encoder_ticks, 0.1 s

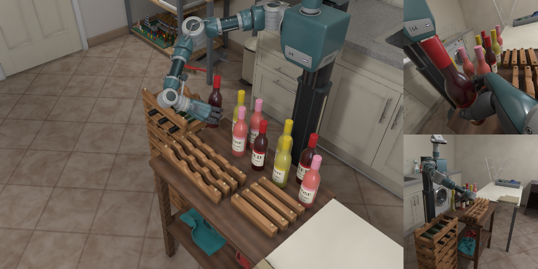R joints 82 36 -114 68 148 -96 -61, 413 -148 163, -79 -14 -59, -18 98 0, 52, tips 18 12 127, 25 79 126, 3 79 126, -17 72 121, -30 93 108. Torso joints 730. Base. Camera 1256 784 1146, -48 -57 -67, -76 65 -1
2980,2460,756,2823,3728,961,1355,52,18,12,127,25,79,126,3,79,126,-17,72,121,-30,93,108,730,0,0,2048

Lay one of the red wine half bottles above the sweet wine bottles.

2986,2543,813,2871,3708,1009,1405,37,18,50,120,24,67,125,3,68,123,-15,59,117,-28,93,108,731,0,0,2048
